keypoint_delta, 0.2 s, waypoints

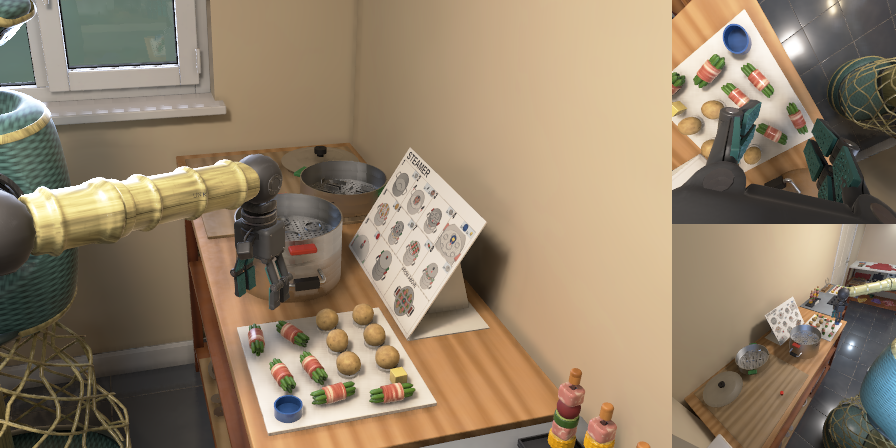R -119 756 1198, 2 100 0, -84 1 54, 68. Base. Camera 927, 1 45 89, 100 -3 0

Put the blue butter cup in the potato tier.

R520517451497501497501501502
